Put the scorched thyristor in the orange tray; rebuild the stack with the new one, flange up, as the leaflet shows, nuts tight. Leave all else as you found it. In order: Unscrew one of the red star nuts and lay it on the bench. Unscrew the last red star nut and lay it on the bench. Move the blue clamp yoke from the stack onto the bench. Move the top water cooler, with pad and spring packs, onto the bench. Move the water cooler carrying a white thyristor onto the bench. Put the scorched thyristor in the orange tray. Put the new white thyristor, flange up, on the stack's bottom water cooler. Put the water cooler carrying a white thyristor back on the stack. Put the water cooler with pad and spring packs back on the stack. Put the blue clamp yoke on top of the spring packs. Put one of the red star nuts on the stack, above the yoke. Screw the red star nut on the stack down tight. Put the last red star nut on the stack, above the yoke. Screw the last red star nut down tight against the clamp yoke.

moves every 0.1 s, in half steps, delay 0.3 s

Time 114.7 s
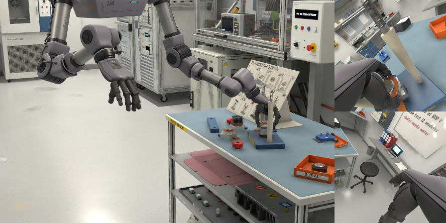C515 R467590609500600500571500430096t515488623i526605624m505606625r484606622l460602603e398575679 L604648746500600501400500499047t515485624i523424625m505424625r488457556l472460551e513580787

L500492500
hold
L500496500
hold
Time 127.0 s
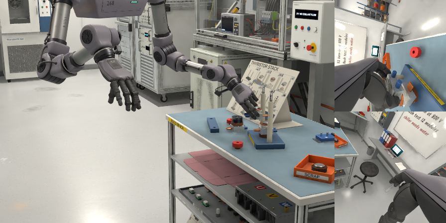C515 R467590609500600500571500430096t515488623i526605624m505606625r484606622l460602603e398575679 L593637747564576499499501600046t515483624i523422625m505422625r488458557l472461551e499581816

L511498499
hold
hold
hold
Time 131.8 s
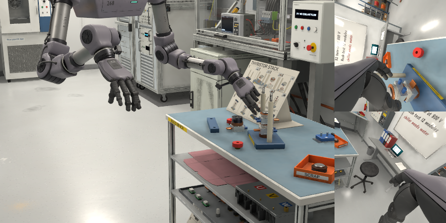C515 R467590608500600500571500430096t515488623i526605624m505606625r484606622l460602603e398575679 L588631752556583503495500600055t515486625i524416625m505415625r489460565l473462558e500577826

L498536601492486562500
L509540600490486560500
L519540592490486553500
L523534576491488543500
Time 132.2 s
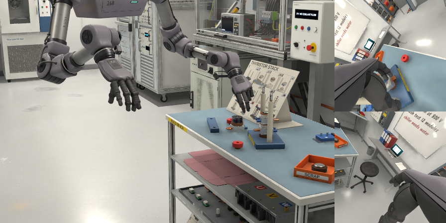C515 R467590609500600500571500430096t515488623i526605624m505606625r484606622l460602603e398575679 L581636771517599503486500599062t515492624i524415625m505415625r489460566l473462560e515562845

L519526555494492531500
L512516534495494519500
L504508516
hold
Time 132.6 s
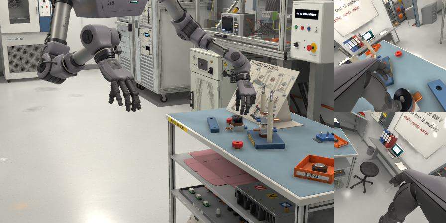C515 R467590609500600500571500430096t515488623i526605624m505606625r484606622l460602603e398575679 L583644789482598496477500597062t515492624i524415625m505415625r489460567l473462559e527556845

hold
hold
hold
L498514501
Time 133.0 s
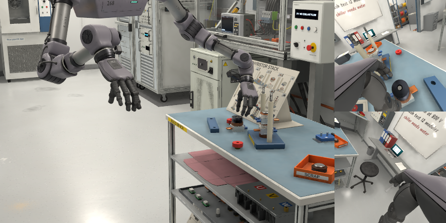C515 R467590609500600500571500430096t515488623i526605624m505606625r484606622l460602603e398575679 L584646792476597494475500597062t515492624i524415625m505415625r489460567l473462559e529556844

L495528503500502500500
L490542499
L488550499
L486556498
L488552497
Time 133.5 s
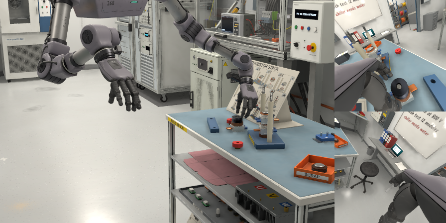C515 R467590608500600500571500430096t515488623i526605624m505606625r484606622l460602603e398575679 L583649792476597494476500597062t515492624i524415625m505415625r489460567l473462559e528559840

L488544497
L490532497
L496516501502500501500
hold
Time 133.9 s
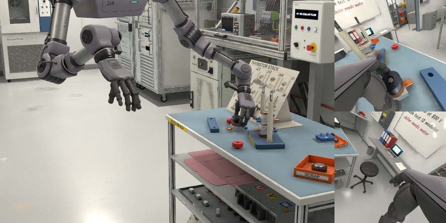C515 R467590609500600500571500430096t515488623i526605624m505606625r484606622l460602603e398575679 L581661792476597494476500597062t515492624i524415625m505415625r489460567l473462559e527565831

hold
Lt500498500i500502500m500501500
Lt500495500i500505500m500505500
Lt500495500
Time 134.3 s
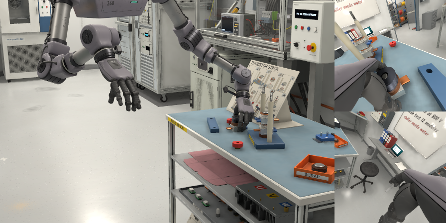C515 R467590609500600500571500430096t515488623i526605624m505606625r484606622l460602603e398575679 L580664792476597494476500597062t515492624i524415625m505415625r489460567l473462559e527566829

Lt500495500i500505500m500505500
Lt500496500i500499500m500500501
Lt500496500i500499500m500499500
Lt500496500i500499500m500499500
Lt500496500
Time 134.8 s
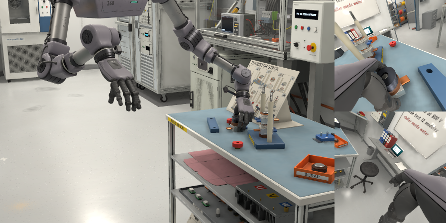C515 R467590608500600500571500430096t515488623i526605624m505606625r484606622l460602603e398575679 L580664791476597494476500597052t515486624i524419625m505419625r489460567l473462559e527566829

Lt500496500
Lt500495499i500503500m500503500r500500499
Lt501484497i499509499m500509498r500500497l500500498
Lt502473493i499515498m500515497
Lt503470492i499516498m500515497r500500497l500500497
Lt503469491i499517497m500516496r500500497
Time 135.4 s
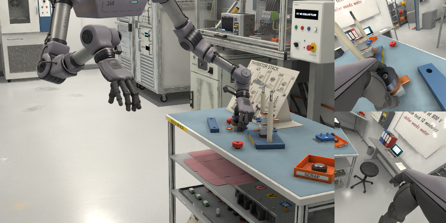C515 R467590609500600500571500430096t515488623i526605624m505606625r484606622l460602603e398575679 L580664792476597495476500597049t515482624i524418625m505418625r489460566l473462559e527566830

Lr500500497l500500498
Li499516498r500500497l500500498
Lr500500497l500500498
L500498500
L501488498r500499497l500499498
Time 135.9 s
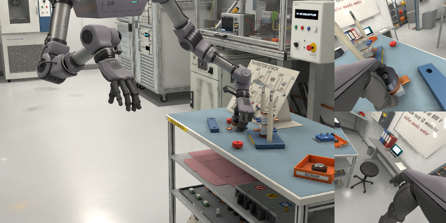C515 R467590609500600500571500430096t515488623i526605624m505606625r484606622l460602603e398575679 L580664792476597495476500597046t515481624i523420625m505420625r489460561l473462556e527566829

L499472496
L496450484500504500500
L488432468500506500500t504469491r500499499l500499498
L477430444500508500500
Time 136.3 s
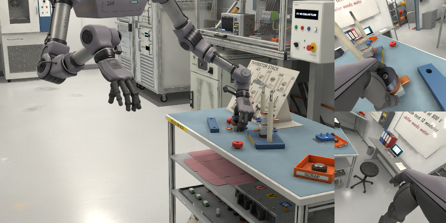C515 R466590608500600500571500430096t515488623i526605624m505606625r484606622l460602603e398575679 L579663791476597495476499597046t514481624i523420625m505420625r488459557l473462553e526565832

L472434426500510500500
L474438417498510499500
L485438415498512499500
L497438417499512502500
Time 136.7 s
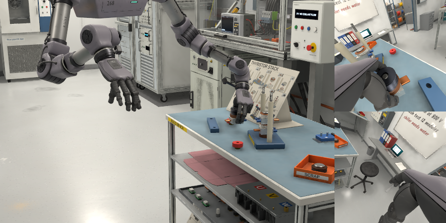C515 R467590609500600500571500430096t515488623i526605624m505606625r484606622l460602603e398575679 L577651785476597496480499598046t514481624i523420625m505420625r488458556l472461551e523562839

L510436414499512502500
L522438417500512500500
L534442420500512500500
L548454434500508500500
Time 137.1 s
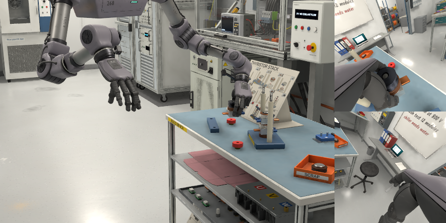C515 R466590609500600500571500430096t515488623i526605624m505606625r484606622l460602603e398575679 L573637765475597498489499599046t514481624i523420625m505420625r488458556l472461551e523567833

L562466452500506500500
L571484475
L575496491t505469491r500499500l500499500
L579504500
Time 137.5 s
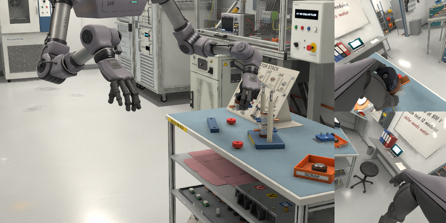C515 R466590608500600500571500430096t515488623i526605624m505606625r484606622l460602603e398575679 L580627751475597500496499600046t514481624i523420625m505420625r488458556l472461551e528570821

L574502501
L556502500
L537500501
L518498501
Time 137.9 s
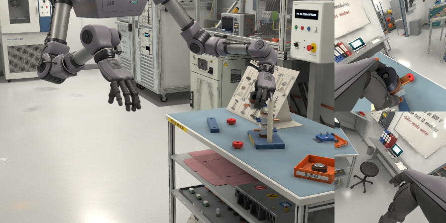C515 R467590609500600500571500430096t515488623i526605624m505606625r484606622l460602603e398575679 L597626748475597500498499600046t515481624i523420625m505420625r488457556l472460551e541565804

hold
L502498501500500500500
hold
hold
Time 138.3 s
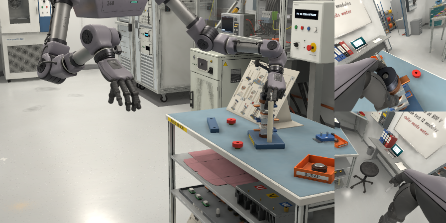C515 R467590609500600500571500430096t515488623i526605624m505606625r484606622l460602603e398575679 L604627748475597501498499600046t515481624i523420625m505420625r488457556l472460551e545562800

hold
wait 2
L504496499
hold
hold
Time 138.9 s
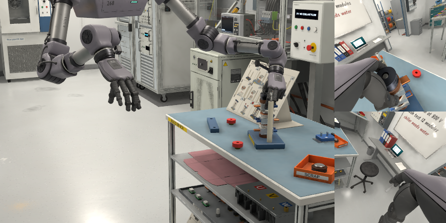C515 R467590609500600500571500430096t515488623i526605624m505606625r484606622l460602603e398575679 L604627748475597501498499600046t515481624i523420625m505420625r488457556l472460551e545562800

hold
hold
L502500499
L502502499
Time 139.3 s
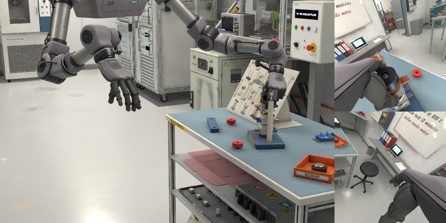C515 R467590609500600500571500430096t515488623i526605624m505606625r484606622l460602603e398575679 L604627748475597501498499600046t515481624i523420625m505420625r488457556l472460551e545562799

L502504499
L502506499498502499500
L502506499
L502506499
L502506499
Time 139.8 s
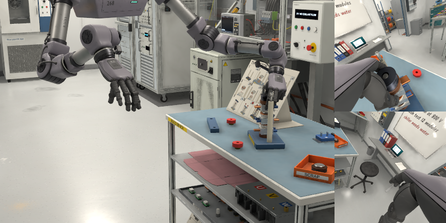C515 R467590609500600500571500430096t515488623i526605624m505606625r484606622l460602603e398575679 L604628747475597500498499600046t515481624i523420625m505420625r488457556l472460551e546562798

L502506499
L502506499
L502506501
hold
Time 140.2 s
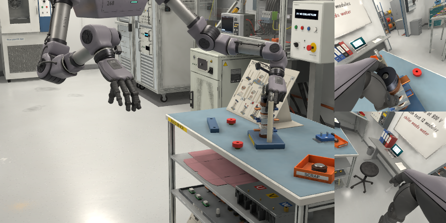C515 R467590609500600500571500430096t515488623i526605624m505606625r484606622l460602603e398575679 L604630747475597500499500600046t515481624i523420625m505420625r488457556l472460551e546561796

hold
L500498500
hold
hold
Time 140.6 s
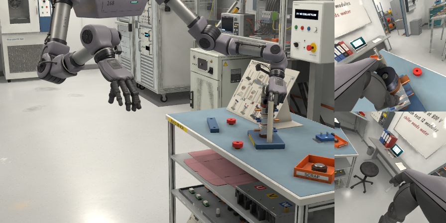C515 R467590609500600500571500430096t515488623i526605624m505606625r484606622l460602603e398575679 L605631747475597500499500600046t515481624i523420625m505420625r488457556l472460551e546561796

hold
L500496500
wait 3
Lt504470492m500515497
L502500501t502485497i499508499m500507499
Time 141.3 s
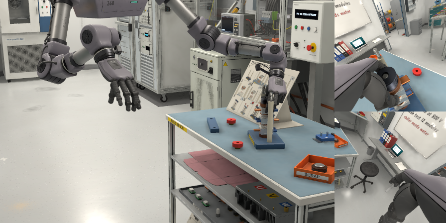C515 R467590609500600500571500430096t515488623i526605624m505606625r484606622l460602603e398575679 L604631747475597500499500600046t515481624i523420625m505420625r488457556l472460551e546561796

Lt499500500i500499500m500500499
Lt500501500m500499500
L500500500i500499500
Lt500500499m500499500
Lt500501500i500499500m500499500
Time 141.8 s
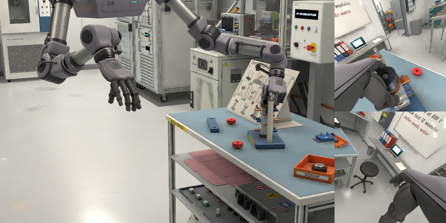C515 R467590609500600500571500430096t515488623i526605624m505606625r484606622l460602603e398575679 L605631747475597500499500600050t515483625i524418625m505418625r488457556l472460551e546561796

Lt500505500i500495500m500495500r500501501l500500501
Lt500511500i501493500m500493500r500502505l500501504
Lt500508500i500495500m500495500r500501505l500501504
Lt500504500i500499500m500499500r500501505l500501505
L502494499i500502500m500502500r500501505l500501504
L506484500t500499500i500503500r500501504l500501503
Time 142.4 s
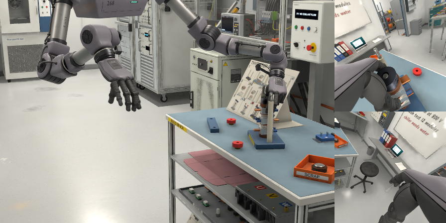C515 R467590609500600500571500430096t515488623i526605624m505606625r484606622l460602603e398575679 L605631747475597500499500600065t515492624i524412625m505412625r488459560l472461554e546561796

L512462501m500502500r500501503l500501502
L516440502i500500499m500501500
L512430501500498500500t500497500i500503500m500503500l500501501
L500436500500494500500t500495500i500502500m500502500
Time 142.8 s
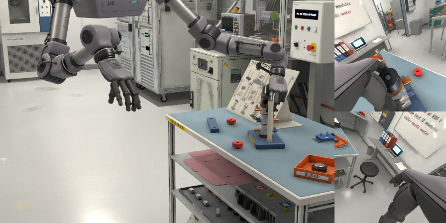C515 R467590608500600500571500430096t515488623i526605624m505606625r484606622l460602603e398575679 L606627747475597500499500600063t515492624i524414625m505414625r489460565l473462558e547561797

L472450503500484500500t500485499i499508500m500507499r500500498l500500499
L438460506501472498500t500499500i500502500m500502500r500500501l500500501
L412476514502462494500r500500501l500500501
L399490521502456494500l500500501
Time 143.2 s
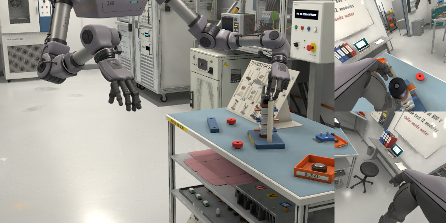C515 R467590608500600500571500430096t515488623i526605624m505606625r484606622l460602603e398575679 L606613747476597499493500600054t515486624i524418625m505417625r489460565l473463559e545561806

L402506534500452494500
L409522548500448492500
L424536561502450494500
L439548567502452494500
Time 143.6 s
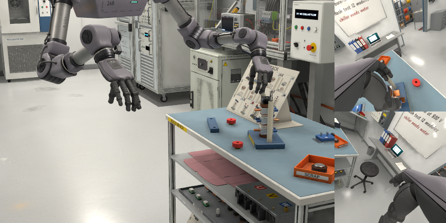C515 R467590608500600500571500430096t515488623i526605624m505606625r484606622l460602603e398575679 L586611752482598494462499593055t515488624i524418625m505418625r489460566l473462560e528563834

L450558574504452493500
L455562577505454495500
L462562575505456495500
L466564576507456496500
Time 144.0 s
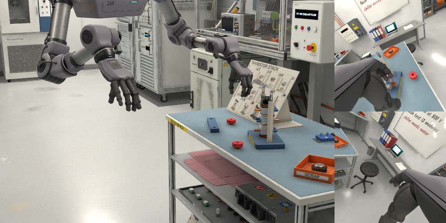C515 R467590609500600500571500430096t515488623i526605624m505606625r484606622l460602603e398575679 L573620766490599491431500573056t515489624i524418625m505418625r489460566l473462560e508561850

L464566575507456496500
L461564577507456496500
L461564577507456496500
L463564577507456496500
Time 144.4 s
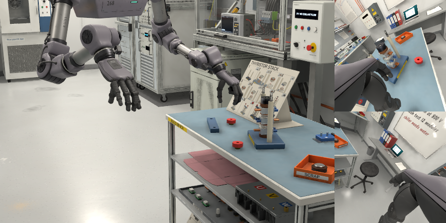C515 R467590608500600500571500430096t515488623i526605624m505606625r484606622l460602603e398575679 L565633782496600493411500546056t515489624i524418625m505418625r489460566l473462560e490562852

L465560569507460498500
L468556566508462500500
L474544551506468500500
L485528533504478499500
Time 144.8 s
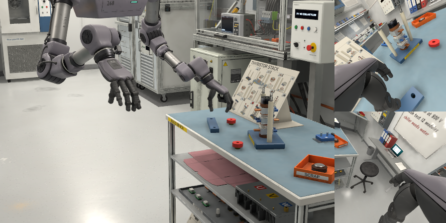C515 R467590608500600500571500430096t515488623i526605624m505606625r484606622l460602603e398575679 L558645796499600496402500520056t515489624i524418625m505418625r489460566l473462560e480562851

L491516518
L498506508500496500500
hold
hold
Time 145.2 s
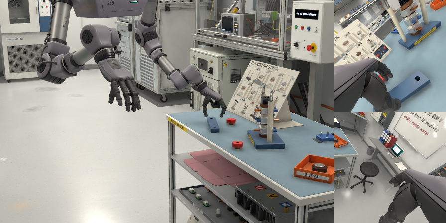C515 R467590609500600500571500430096t515488623i526605624m505606625r484606622l460602603e398575679 L553653806500600500400500500056t515489624i524418625m505418625r489460566l473462560e473563849

hold
L500510500
L499524502
L499538502500498500500
L499544502
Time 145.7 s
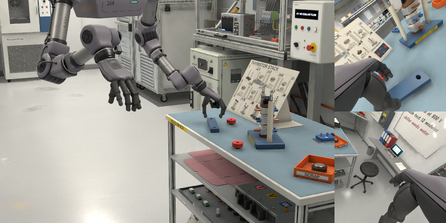C515 R467590609500600500571500430096t515488623i526605624m505606625r484606622l460602603e398575679 L553654806500600500400500499056t515489624i524418625m505418625r489460566l473462560e474563849

L500540500
L500530500
L500516500
hold
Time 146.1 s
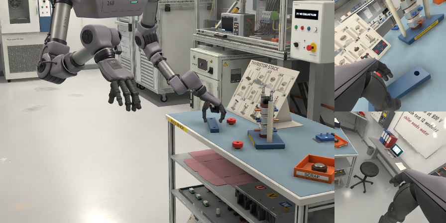C515 R467590608500600500571500430096t515488623i526605624m505606625r484606622l460602603e398575679 L553662807500600500400500498056t515489624i524418625m505418625r489460566l473462560e474567844

hold
Lt500497500i500502500m500502500
Lt500494500i500505500m500505500
hold
Lt500495500i500505500m500505500
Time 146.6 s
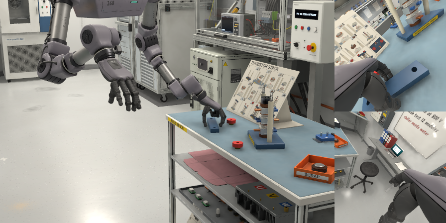C515 R467590609500600500571500430096t515488623i526605624m505606625r484606622l460602603e398575679 L553665807500600500400500499056t515489624i524418625m505418625r489460566l473462560e475568843

Lt500496500i500505500m500505500
Lt500496500i500505500m500505500
Lt500496500i500505500m500505500
Lt500496500i500504500m500505500
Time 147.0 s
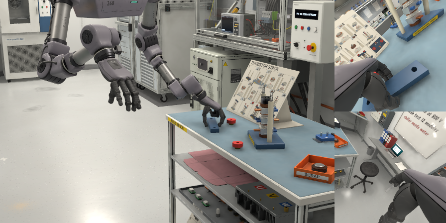C515 R467590609500600500571500430096t515488623i526605624m505606625r484606622l460602603e398575679 L553665807500600500400500498045t515484624i523424625m505424625r489460566l473462560e475568843

Lt500495500i500502500m500502500
Lt500493499i500503499m500503499r500500499l500500499
Lt502477495i499510498m500509497r500500497l500500498
Lt503464488i499517495m500516494l500500497
Lt504462486i498519495m500518493r500500497
